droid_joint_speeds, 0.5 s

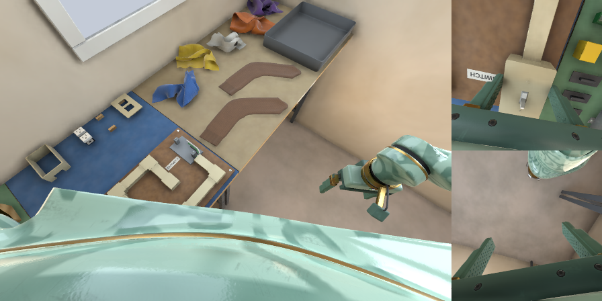R joints 58 71 -94 129 -146 83 -140, 277 -299 114, -1 0 -100, 0 100 0, 110. L joints 33 99 -118 133 15 -42 152, 33 416 63, 0 2 -100, -85 52 1, 74. Torso joints 469. Base. Camera 92 9 645, 45 6 -89, 14 -99 0

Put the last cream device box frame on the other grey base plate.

[0.00, 0.00, 0.00, 0.00, 0.00, 0.00, 0.00, 0.00, -0.02, 0.07, 0.04, 0.05, 0.05, 0.02, -0.08, 0.24, 0.000, 0.000, 0.000, 0.000]
